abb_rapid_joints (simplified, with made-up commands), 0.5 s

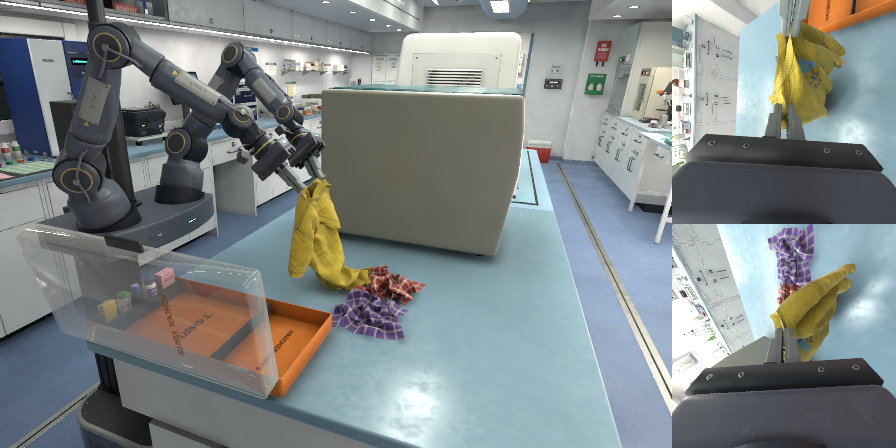R joints -40 37 -18 96 -49 19 151, 597 -6 295, 68 15 -72, -73 0 -69, 2. L joints 4 27 12 101 4 13 -106, 598 112 295, 62 -42 -66, -73 0 -68, 7. Torso joints 596. Base. Camera 1077 -946 579, -35 87 -34, 93 38 2
T_ROB_R: MoveAbsJ [-39.6,36.9,-17.7,95.9,-49.1,18.7,150.5], v10, fine, tool0;
T_ROB_R: g_MoveTo 1.9;
T_ROB_L: MoveAbsJ [4.2,27.2,12.3,100.9,4.5,13.2,-106.4], v10, fine, tool0;
T_ROB_L: g_MoveTo 6.8;
Set_torso [595.6];
Set_base [0.0,0.0,0.0];

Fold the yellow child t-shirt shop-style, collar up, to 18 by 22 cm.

T_ROB_R: MoveAbsJ [-43.5,36.6,-20.2,106.0,-48.0,16.2,154.7], v200, fine, tool0;
T_ROB_R: g_MoveTo 2.4;
T_ROB_L: MoveAbsJ [6.7,25.7,13.0,111.8,5.0,9.9,-105.4], v200, fine, tool0;
T_ROB_L: g_MoveTo 7.7;
Set_base [0.1,0.0,0.0];
